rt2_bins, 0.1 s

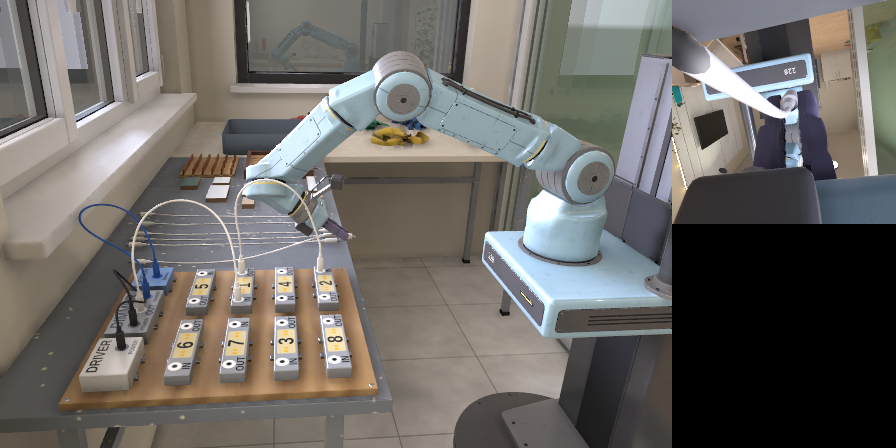R 517 -60 65, -80 -1 -59, 2 -100 -1, 10. Camera 641 968 500, -10 -92 -37, -99 10 2

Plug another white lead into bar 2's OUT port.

0 121 133 142 129 111 129 253
